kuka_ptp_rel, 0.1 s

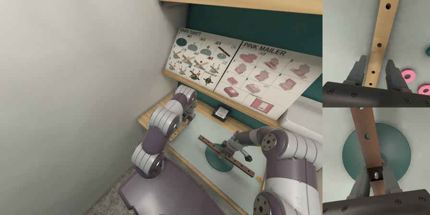R joints -17 39 24 90 -1 27 -73, 458 -70 78, 0 -1 -100, -100 -1 0, 30. L joints 9 46 31 68 0 34 -7, 515 262 47, 0 0 -100, -3 100 0, 44. Torso joints 800. Base. Camera -1 56 813, 47 46 -75, 70 -72 0

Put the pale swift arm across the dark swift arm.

R: PTP_REL {A1 0.02, A2 0.14, A3 0.16, A4 -0.01, A5 -0.01, A6 -0.30, A7 -0.01}
R: GRIP(0.8)
L: PTP_REL {A1 -0.01, A2 0.91, A3 0.08, A4 -0.55, A5 0.00, A6 -0.46, A7 0.00}
